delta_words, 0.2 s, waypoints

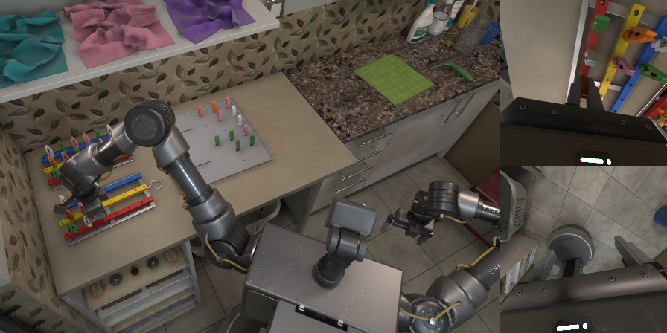R 571 1095 518, 0 100 0, 94 0 -34, 110. L -424 1055 548, 0 100 0, -52 0 85, 11. Base. Camera 1977, 4 81 58, 100 -6 0

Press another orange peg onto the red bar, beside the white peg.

R right 0 L down 9 near 1 close 11 B500500500
